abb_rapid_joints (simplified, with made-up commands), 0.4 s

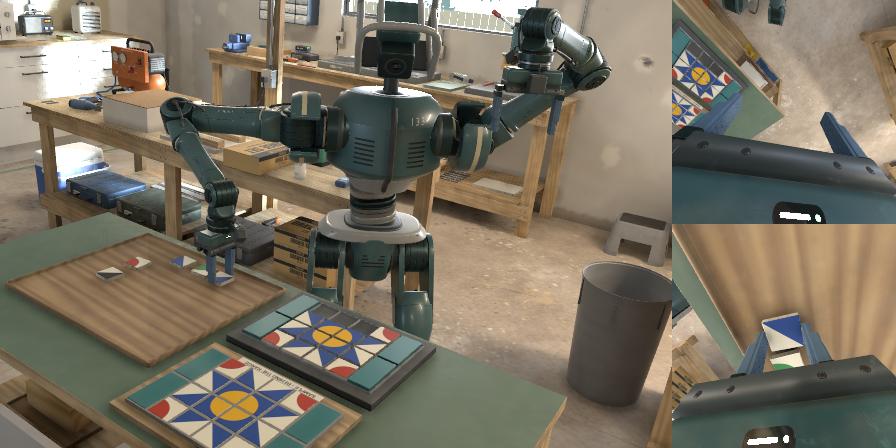R joints 86 104 -116 133 -111 68 -18, 234 -400 28, 0 0 -100, 77 -63 0, 47. L joints 157 47 -118 99 -45 107 -132, 349 242 458, 1 0 -100, 0 100 0, 110. Torso joints 423. Base. Camera 1681 -238 750, -93 7 -37, 5 100 7
T_ROB_R: MoveAbsJ [86.1,103.9,-115.8,133.2,-110.6,68.4,-17.6], v10, fine, tool0;
T_ROB_R: g_MoveTo 47.2;
T_ROB_L: MoveAbsJ [156.8,46.6,-118.2,98.8,-44.7,107.0,-132.0], v10, fine, tool0;
T_ROB_L: g_MoveTo 110.0;
Set_torso [423.1];
Set_base [0.0,0.0,0.0];

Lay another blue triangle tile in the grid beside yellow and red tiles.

T_ROB_R: MoveAbsJ [89.0,91.2,-109.1,136.6,-104.8,76.6,-3.7], v200, fine, tool0;
T_ROB_R: g_MoveTo 42.4;
T_ROB_L: MoveAbsJ [156.7,46.6,-118.2,98.8,-44.7,107.0,-132.1], v10, fine, tool0;
